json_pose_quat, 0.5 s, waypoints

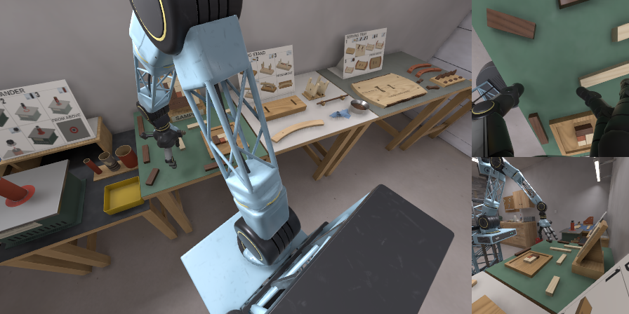R 601 49 80, 3 -3 -100, 82 -57 4, 102, tips 0 -64 176, 30 124 157, 0 62 178, -30 125 157. Base. Camera -1 157 748, 48 -38 -79, -62 -78 0
{"arm": {"position": [0.601, 0.049, 0.080], "rotation": [0.020, 0.887, 0.462, 0.006], "gripper": 0.102, "thumb": [0.000, -0.064, 0.176], "index": [0.030, 0.124, 0.157], "middle": [0.000, 0.062, 0.178], "ring": [-0.030, 0.125, 0.157]}, "base": [0.000, 0.000, 0.000]}

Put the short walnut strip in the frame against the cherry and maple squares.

{"arm": {"position": [0.602, 0.193, 0.073], "rotation": [0.019, 0.929, 0.370, 0.008], "gripper": 0.103}}
